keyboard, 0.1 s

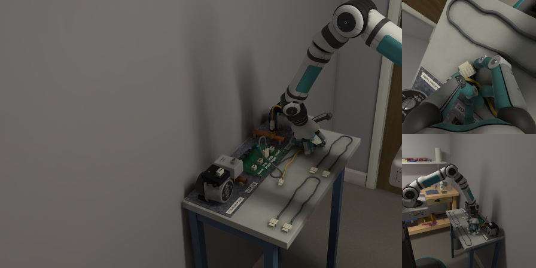R 360 998 1505, 42 87 25, -74 49 -45, 39, tips 0 28 100, 27 -9 146, 16 22 108, -16 22 108, -22 -8 147. Base. Camera 1010, -5 52 85, 100 9 0

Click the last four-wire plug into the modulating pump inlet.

> little 1 0 -1
